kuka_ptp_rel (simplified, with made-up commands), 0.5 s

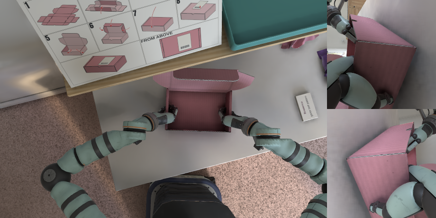R joints 54 58 -41 118 74 -56 -22, 545 -113 33, 57 2 -82, 2 100 4, 3, tips 12 32 103, 17 47 105, 4 48 104. L joints 61 63 -51 117 75 -47 -23, 548 112 34, 57 -4 -82, 1 100 -4, 3, tips 12 -31 104, 16 -46 103, 3 -47 104. Torso joints 131. Base. Camera 438 121 1184, 9 0 -100, 3 -100 0

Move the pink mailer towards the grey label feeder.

R: PTP_REL {A1 -0.39, A2 -0.24, A3 -0.12, A4 -0.15, A5 -0.53, A6 0.33, A7 -0.24}
R: GRIP(0.0)
L: PTP_REL {A1 -0.42, A2 -0.13, A3 -0.05, A4 -0.04, A5 -0.50, A6 0.26, A7 -0.12}
L: GRIP(0.0)
